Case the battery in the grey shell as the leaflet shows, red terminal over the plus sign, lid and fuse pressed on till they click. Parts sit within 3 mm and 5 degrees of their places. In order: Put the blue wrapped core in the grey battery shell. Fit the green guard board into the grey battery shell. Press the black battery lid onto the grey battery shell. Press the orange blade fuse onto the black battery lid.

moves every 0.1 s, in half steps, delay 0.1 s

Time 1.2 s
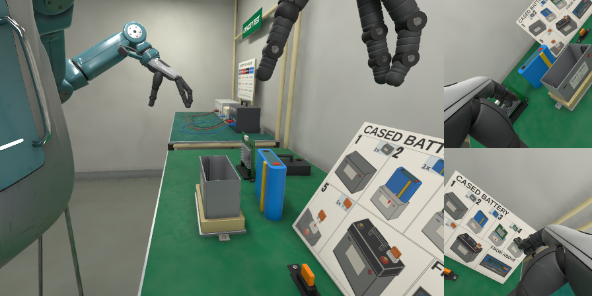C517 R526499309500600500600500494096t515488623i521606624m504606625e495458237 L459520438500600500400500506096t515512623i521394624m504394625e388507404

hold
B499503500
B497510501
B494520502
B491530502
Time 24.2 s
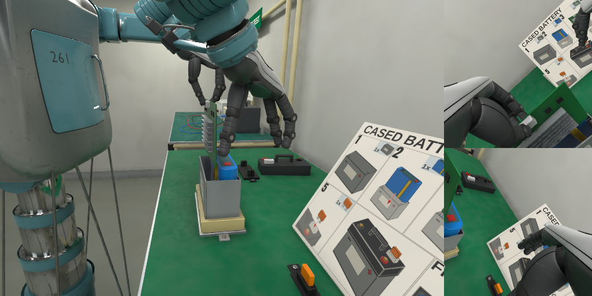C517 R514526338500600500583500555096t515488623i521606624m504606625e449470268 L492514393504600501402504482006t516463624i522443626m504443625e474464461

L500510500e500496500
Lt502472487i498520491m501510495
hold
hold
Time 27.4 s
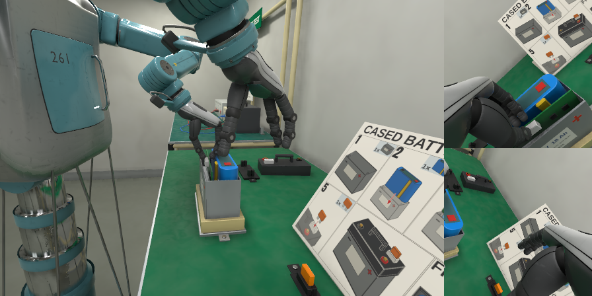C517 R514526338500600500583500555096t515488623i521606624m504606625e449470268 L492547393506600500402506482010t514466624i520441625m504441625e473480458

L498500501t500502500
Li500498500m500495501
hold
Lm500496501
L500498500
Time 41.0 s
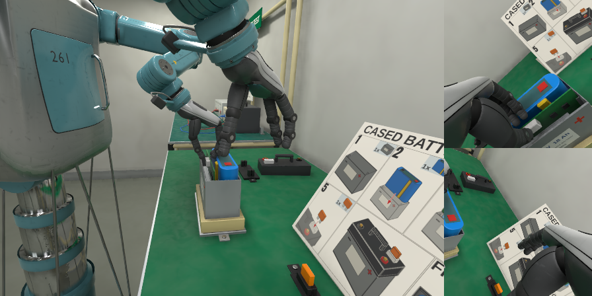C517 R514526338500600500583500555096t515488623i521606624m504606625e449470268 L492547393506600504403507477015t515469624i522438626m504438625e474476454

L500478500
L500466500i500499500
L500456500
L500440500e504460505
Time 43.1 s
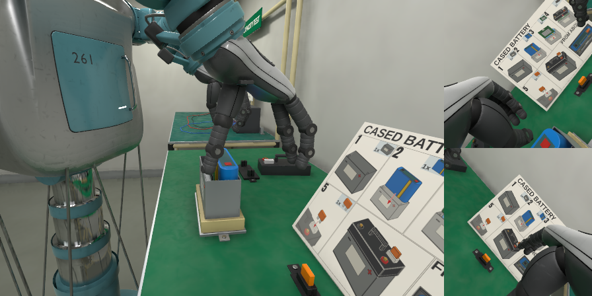C517 R511526316500600500595500530096t515488623i521606624m504606625e430470267 L506526375507600502400507505016t515469624i521438625m504437625e504464441

B508508475
hold
hold
hold
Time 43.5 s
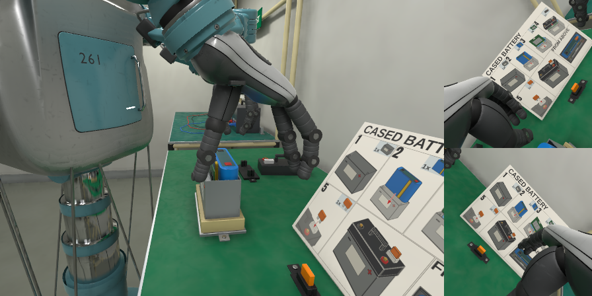C517 R510526311500600500597500524096t515488623i521606624m504606625e424470268 L508526370507600502401507511016t515469624i521438625m504437625e513464435

hold
hold
L510500520500502500500t500505500i500495500m500495500
L523500543500506500500t500509500i500491500m500491500
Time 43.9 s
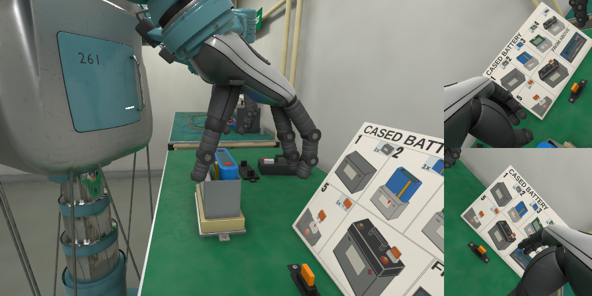C517 R509526311500600500597500524096t515488623i521606624m504606625e424470267 L508526370507600502401507511017t515469624i521438625m504437625e512464435

L539502568503514500500
L547504585506524501500e504480620
L552506594507532500500e492480637
L553508596507536500500e477482641
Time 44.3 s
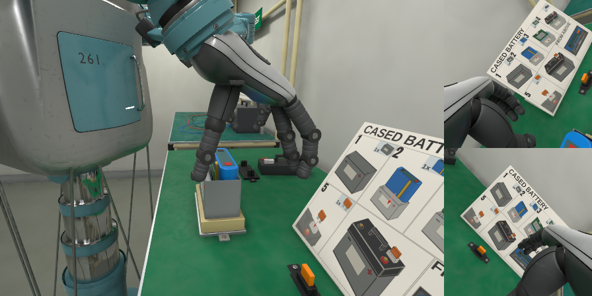C517 R510526311500600500597500524096t515488623i521606624m504606625e424470267 L516526386507600503403506525034t515477624i521429625m504429625e514462453

L553508596507538500500e462486642
L553508596509538498500e451490633
L551510597509538498500e439498622
L551512597508538497500e432500612
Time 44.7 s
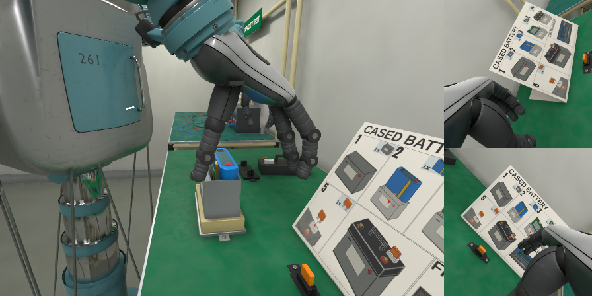C517 R510526311500600500597500524096t515488623i521606624m504606625e424470267 L528528406510599507414505551034t515478624i521429625m504429625e507459483

L553512596508538497500e432504595
L552514594508538497500e435504577
L552516594506538495500e439512562
L552520594506538495500e446514551
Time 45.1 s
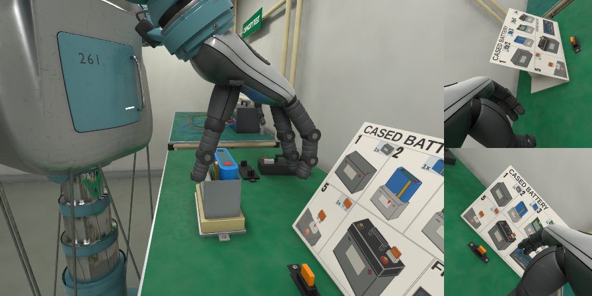C517 R509526311500600500597500524096t515488623i521606624m504606625e424470267 L539531427514599509432503573034t515478624i521429625m504428625e492459503

L550522592506538495500e460516533
L548524586506536495500
L544528584506534495500
L543530583505534494500
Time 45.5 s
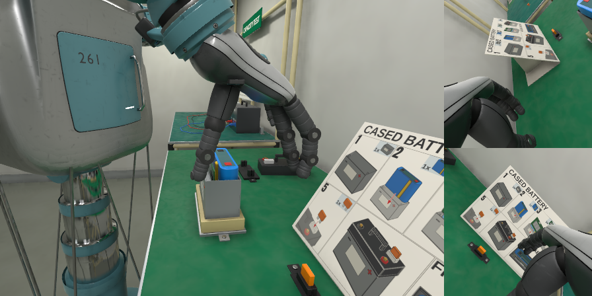C517 R509526311500600500597500524096t515488623i521606624m504606625e424470267 L549536446520598508453502588034t515478624i521429625m504428625e483462511

L543536580505536494500e500524497
L542544578504536492500
L540556575502538493500
L539568568502538493500
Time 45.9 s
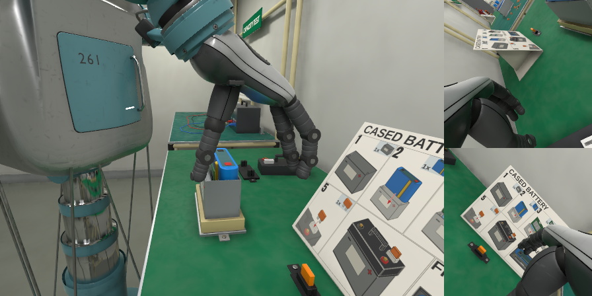C517 R509526311500600500597500524096t515488623i521606624m504606625e424470267 L559544463526596505477501597034t515478624i521429625m504428625e484467511

L530576553502532493500
L518574534502520493500
L510562520502512496500e513550470
L504548509e506544478
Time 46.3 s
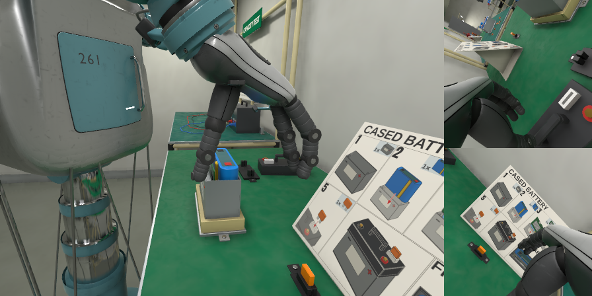C517 R510526311500600500597500524096t515488623i521606624m504606625e424470267 L564559473530595500496501600034t515478624i521429625m504428625e491476503

L501534504502500499500e499528488
hold
hold
hold
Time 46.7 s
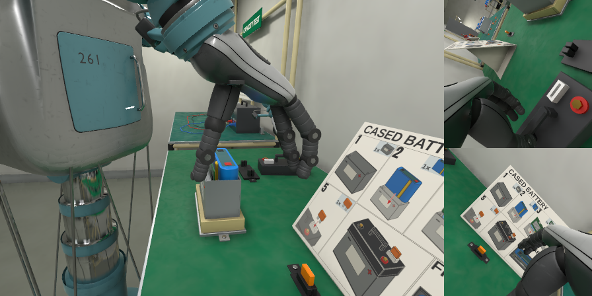C517 R509526311500600500597500524096t515488623i521606624m504606625e424470267 L564565473531595501497500600034t515478624i521429625m504428625e492483500

L500512497t500495500i500504500m500505500
L500526497
L500528497m500505500e500528487
L500522500t500496500i500504500m500505500
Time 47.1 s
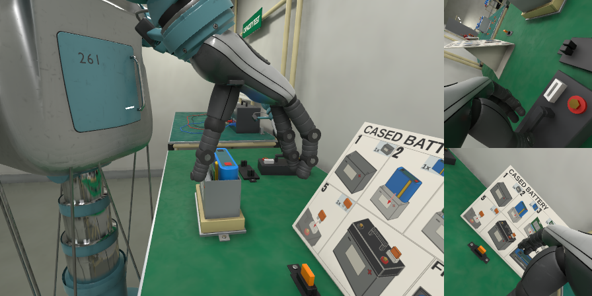C517 R509526311500600500597500524096t515488623i521606624m504606625e424470267 L565568473531595501497500600026t515474624i521432625m504433625e492485498

L498514501i500504500m500505500
Lt500497500i500504500m500505500
L500502500t500497500i500504500m500505500
Lt500496500i500504500m500505500
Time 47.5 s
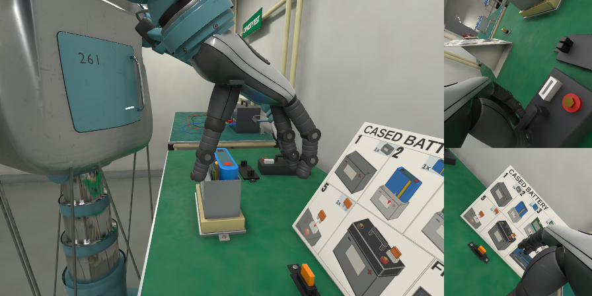C517 R509526311500600500597500524096t515488623i521606624m504606625e424470267 L564571473531595501497500600018t515470624i521436625m504438625e492488497

Li500504500m499500500
Lt500496500i500504500m500499499
Lt499500500i500501500m500502499
Lt501490497i499506498m500507498
Lt502479492i499514494m500510496
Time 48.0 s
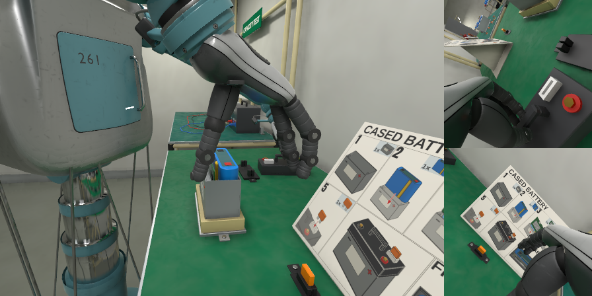C517 R509526311500600500597500524096t515488623i521606624m504606625e424470267 L564571473531595501497500600014t515468625i521439626m504439625e492488497

Lt504470487i499519492m501512495
L500496500
L499476498
L499452498500498500500
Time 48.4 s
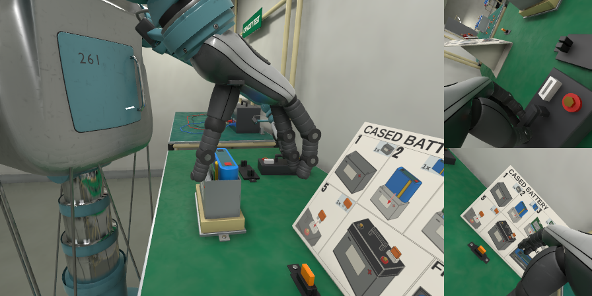C517 R510526311500600500597500524096t515488623i521606624m504606625e424470267 L564571473531595501497500600010t516466624i521441625m505441625e492488497

L495428494500488500500t503472488
L489412486500478500500
L483410478500468500500
L477418470498464501500
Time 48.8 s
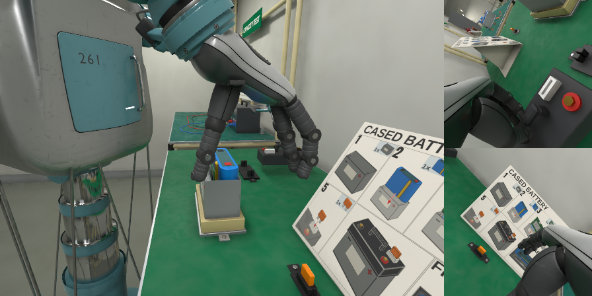C517 R510526311500600500597500524096t515488623i521606624m504606625e424470267 L563557472531595504489499599010t516466624i521441625m505441625e487478506

L470428460497464500500
L465434454497464500500
L460444448498464501500
L459452446498464501500
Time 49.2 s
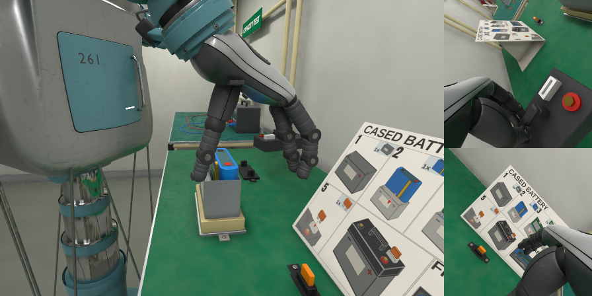C517 R510526311500600500597500524096t515488623i521606624m504606625e424470267 L557541465529595512464500593010t516466624i521441625m505441625e479469514

L456458443498464501500
L453462438500462500500
L451466436499460498500
L450470435499462498500
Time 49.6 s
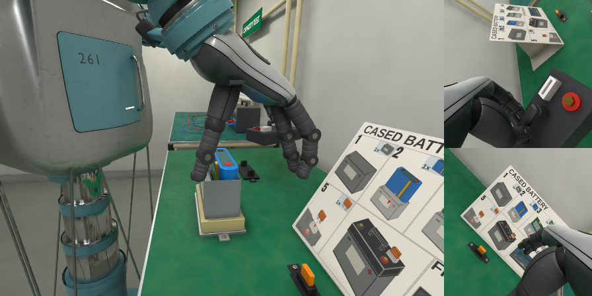C517 R509526311500600500597500524096t515488623i521606624m504606625e424470267 L548532453525595519441500580010t516466624i521441625m505441625e476467516

L449476433499462498500e541508471
L449480433500462500500e555506460
L448484432500462500500
L448486432500462500500
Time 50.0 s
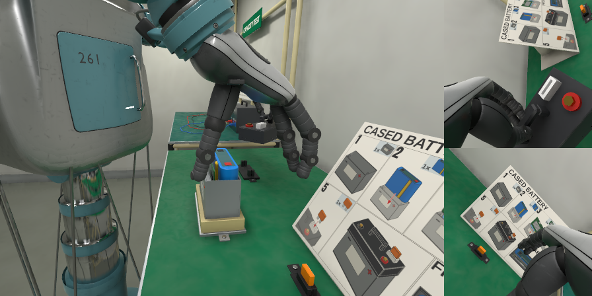C517 R509525311500600500597500524096t515488623i521606624m504606625e424470267 L537527439520595524421501561010t516466624i521441625m505441625e484468510

L448490432500462500500
L446492433500460500500
L445494431500462500500
L445496431501462502500e564520373
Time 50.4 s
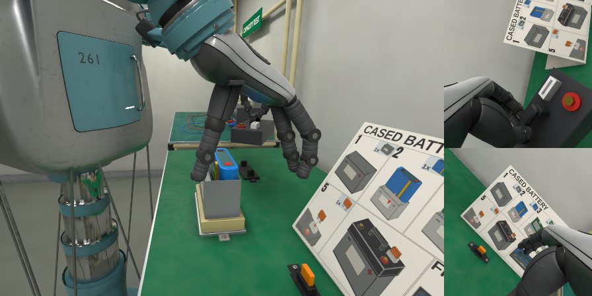C517 R509526311500600500597500524096t515488623i521606624m504606625e424470267 L525525425513595528407502536010t516466624i521441625m505441625e500473493

L444500430501462502500e558496365
L447500430501462502500e549452357
L448502432502462499500e536426352
L447502434502462499500e516432357
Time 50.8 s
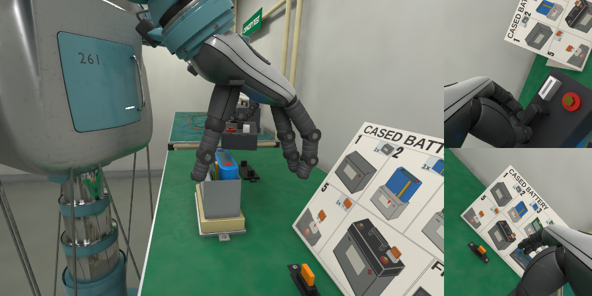C517 R510526311500600500597500524096t515488623i521606624m504606625e424470267 L513524410504595531400501510010t516466624i521441625m505441625e512472465

L449506436500468500500e500456374
L452512441500476500500e489472390
L466520458500486500500e488478421
L479522476e490486454
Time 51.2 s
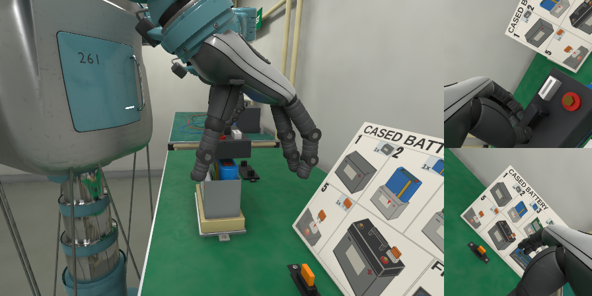C517 R509526311500600500597500524096t515488623i521606624m504606625e424470267 L502526396498595532401503486010t516466624i521441625m505441625e513461438

L492516489e494492479
L498506497498500501500e498496494
hold
hold
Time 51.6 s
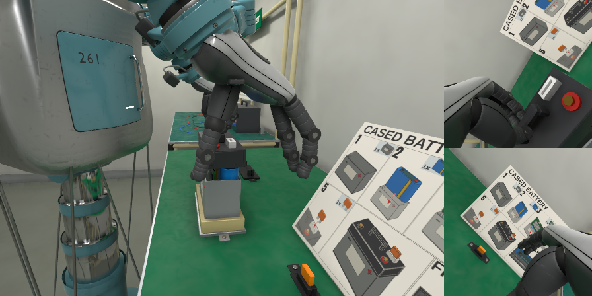C517 R509526311500600500597500524096t515488623i521606624m504606625e424470267 L499530393497595532401503484010t516466624i521441625m505441625e512459431

hold
L500502500498502501500
L500508503498504501500e499488498
L500510503e499488498
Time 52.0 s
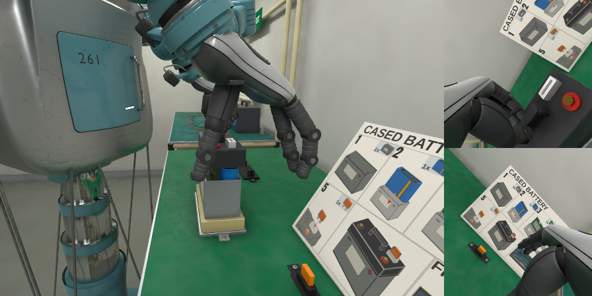C517 R509526311500600500597500524096t515488623i521606624m504606625e424470267 L499530393497595531401502485010t516466624i521441625m505441625e512459432

L498510501e498488494
L500510500e498494494
L501512502e499498496
L500510500e501506502
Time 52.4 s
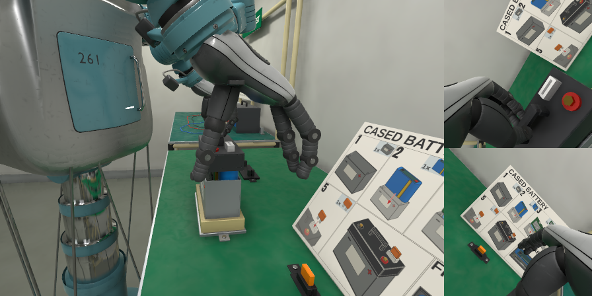C517 R509526311500600500597500524096t515488623i521606624m504606625e424470267 L499532394497595531401502486010t516466624i521441625m505441625e511457431

L500510500e501510502
L500510500e500506497
L500510500
L500508500
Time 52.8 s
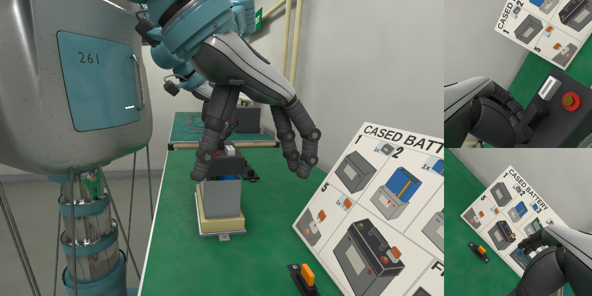C517 R509526311500600500597500524096t515488623i521606624m504606625e424470267 L499535394497595531401502486010t516466624i521441625m505441625e511458430

L500508500
hold
L499502498
hold
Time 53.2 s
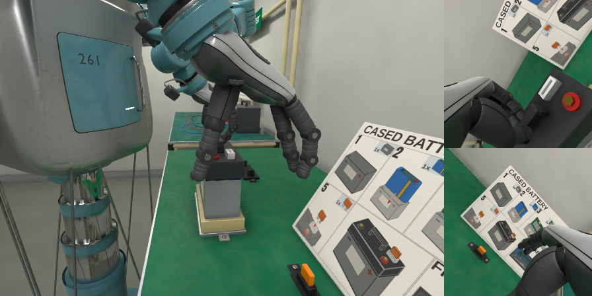C517 R509526311500600500597500524096t515488623i521606624m504606625e424471267 L499536394497595531401502486010t516466624i521441625m505441625e511459430

hold
L500506500
L498512501498502501500
L498514501t502472488
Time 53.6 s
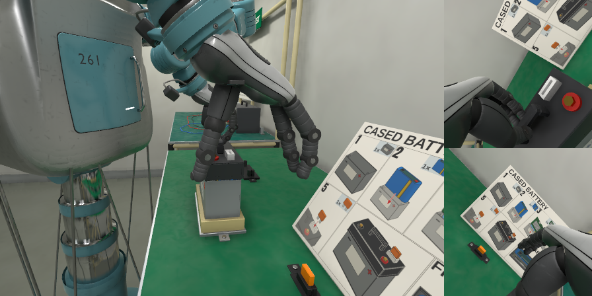C517 R509526311500600500597500524096t515488623i521606624m504606625e424471267 L499537393497595531401502486010t516466624i521441625m505441625e511460430

L498514501
L500514500
L500516500
L500520500
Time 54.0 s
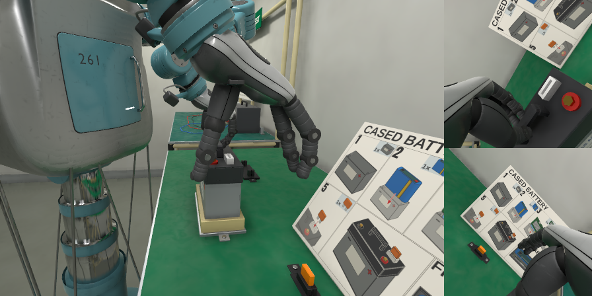C517 R509526311500600500597500524096t515488623i521606624m504606625e424471267 L499539394497595530401501487010t515466624i521441625m505441625e511462430

L498524501
hold
L500520503
L500512503
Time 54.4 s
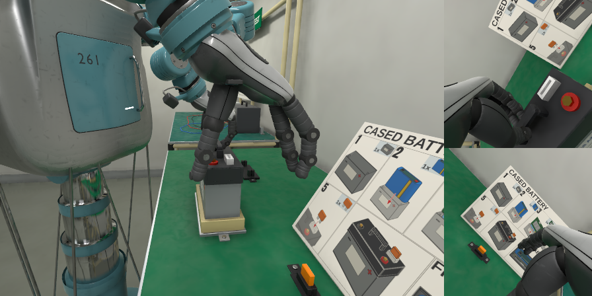C517 R509526311500600500597500524096t515488623i521606624m504606625e424471267 L499540393498595530401502486010t515466624i521441625m505441625e511462429

L500504503
L500500503
L498494501
hold
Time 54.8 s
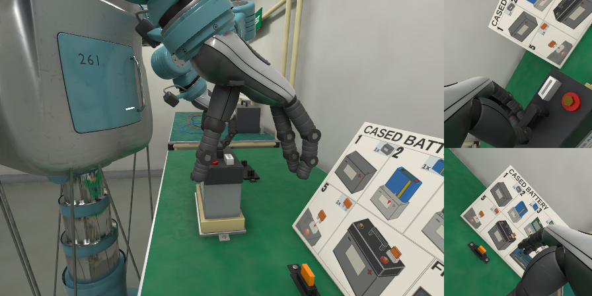C517 R509526311500600500597500524096t515488623i521606624m504606625e424471267 L499540394497595530401501487010t516466624i521441625m505441625e511462430

L500496500
hold
hold
R516504511t500505501i500495501m500494500 L500498500t501485495i499509497m500506498
R533508523t500511501i500489501m500489500 L500500500t500499500i500501500m500501500
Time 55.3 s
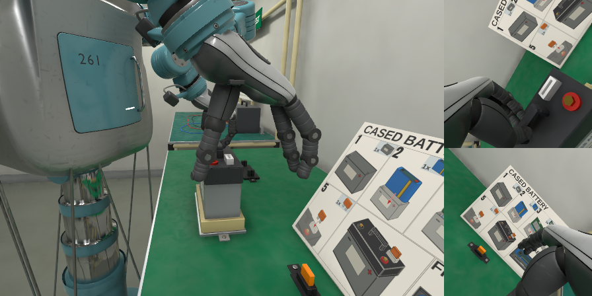C517 R510526311500600500597500524096t515488623i521605624m504606625e424471267 L499539394497595530401501487010t516466624i521441625m505441625e511462430

R555518539500502500500t500511501i500488501m500488500 Lt500501500i500499500m500499500
R569528548500504500500t500512500i500488500m500488500 Lt500501500i500498500m500498500
R574542551500504500500t500512500i500489500m500488500 L500498500t500501499m500498499
R570552549500504500500t500512500i500489500m500488500 Lt500502500i500498500m500497500
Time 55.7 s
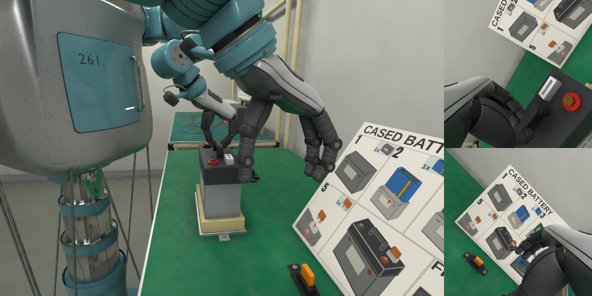C517 R522530320499600500598500522073t515502624i521590626m504591625e436473274 L499539394497595530401501487015t516468624i521439625m505439626e511462430

R564566544500504500500t500513500i500489500m500488500 L500496500t500507500i500494500m500493500
R555578539499504498500t500511500i500489500m500488500 L498492501t500503500i500497500m500497500
R544588532499504498500t500510500i500488500m500488500 L500480500t499507500i500492500m500493500
R534594525499504498500t500509500i500492500m500489500 L501462502t499510500i500489500m499490500
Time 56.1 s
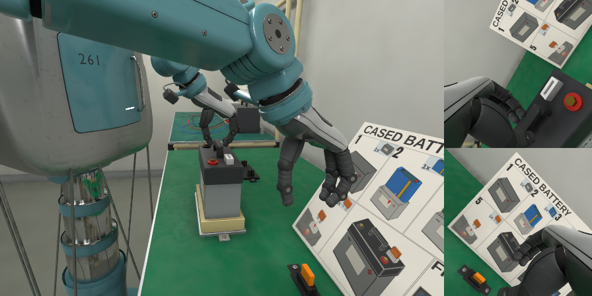C517 R535545329499600500598501519044t515517624i521576626m504576625e449480286 L499538394497595530401501487024t516473624i521434625m505434626e511461430

R522596516500504500500t500508500i500494500m500495500 L507438502497500500500e501448517
R514594509499504498500t500503500i500496500m500497500 L515420506493500500500e496412528
R508580504499504498500t500503500 L533416513489500498500e490390550
R504564502t500504499i500495499m500497499 L553422520486500498500m500499500e490412573
